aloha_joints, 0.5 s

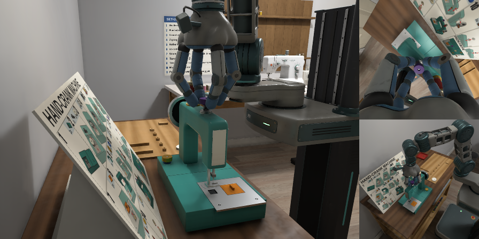R joints -4 -47 14 94 0 73 140, 463 309 225, 0 0 -100, 2 -100 0, 32, tips 0 -25 157, 25 0 157, 0 26 158, -27 0 158. Torso joints 581. Base. Camera 657 812 324, -26 -93 -26, -96 27 0
[-0.074, -0.819, 0.239, 1.640, -0.006, 1.267, 2.446, 0.20, 0.000, -0.025, 0.157, 0.025, 0.000, 0.157, 0.000, 0.026, 0.158, -0.027, 0.000, 0.158, 0.581, 0.000, 0.000, 0.000]

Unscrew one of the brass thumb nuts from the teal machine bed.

[-0.086, -0.804, 0.216, 1.593, -0.008, 1.336, 2.427, 0.25, 0.000, -0.032, 0.157, 0.033, 0.000, 0.157, 0.000, 0.032, 0.157, -0.032, 0.000, 0.158, 0.581, 0.000, 0.000, 0.000]
